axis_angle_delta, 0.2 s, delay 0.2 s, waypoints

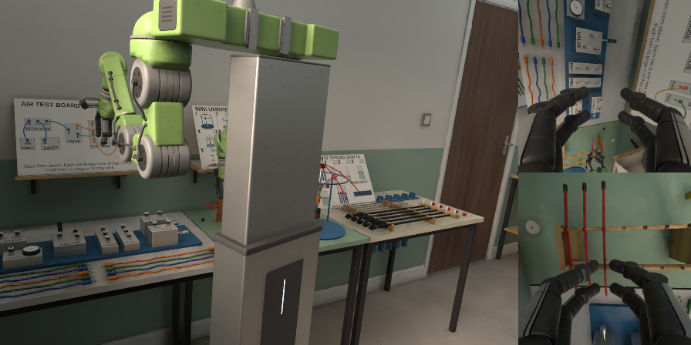R 521 -396 145, 6 -12 -99, -96 26 -8, 12, tips 18 -14 147, 18 14 146, -18 15 147, -18 -14 147. L 555 114 420, 37 -7 -93, 91 -16 37, 40, tips 18 28 147, 18 -28 146, -18 -28 147, -18 28 146. Base. Camera -749 704 639, 68 -70 -22, -70 -71 7

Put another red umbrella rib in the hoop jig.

right position: 0.0 -0.1 -1.8; thumb: 0.0 0.0 0.0; index: 0.0 0.0 0.0; middle: 0.0 0.0 0.0; ring: 0.0 0.0 0.0
left position: 0.0 0.0 0.0; rotation: 0.25 -0.34 -0.91 0.4; thumb: 0.0 0.0 0.0; index: 0.0 0.0 0.0; middle: 0.0 0.0 0.0; ring: 0.0 0.0 0.0
base: 0.0 0.0 0.0
